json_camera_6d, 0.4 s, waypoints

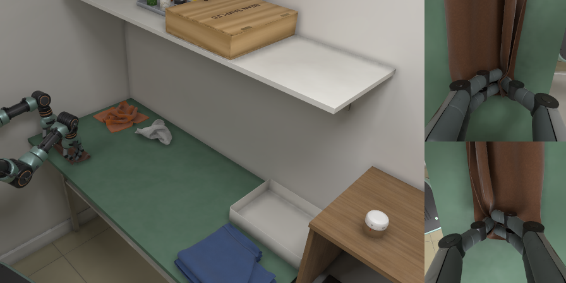R -663 75 1960, -11 70 70, 73 -42 54, 0, tips 0 -10 146, 12 3 147, -12 4 146. L -794 -6 2066, 9 84 53, -69 44 -57, 0, tips 0 15 144, 12 2 146, -12 -1 146. Base. Camera 1243, 4 -81 -58
{"right": {"position": [-0.663, 0.075, 1.960], "rotation": [-0.671, -0.574, 0.469, 0.733, -0.418, 0.537], "gripper": 0.000, "thumb": [0.000, -0.010, 0.146], "index": [0.012, 0.003, 0.147], "middle": [-0.012, 0.004, 0.146]}, "left": {"position": [-0.794, -0.006, 2.066], "rotation": [0.716, 0.315, -0.623, -0.692, 0.442, -0.572], "gripper": 0.000, "thumb": [0.000, 0.015, 0.144], "index": [0.012, 0.002, 0.146], "middle": [-0.012, -0.001, 0.146]}, "base": [0.000, 0.000, 0.000]}

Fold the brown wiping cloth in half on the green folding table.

{"right": {"position": [-0.665, 0.076, 1.959], "rotation": [-0.674, -0.572, 0.468, 0.732, -0.428, 0.531], "gripper": 0.005, "thumb": [0.000, -0.018, 0.145], "index": [0.012, 0.017, 0.147], "middle": [-0.012, 0.018, 0.146]}, "left": {"position": [-0.798, -0.004, 2.065], "rotation": [0.715, 0.318, -0.622, -0.692, 0.450, -0.565], "gripper": 0.009, "thumb": [0.000, 0.022, 0.144], "index": [0.012, -0.016, 0.147], "middle": [-0.012, -0.018, 0.147]}, "base": [0.000, 0.000, 0.000]}
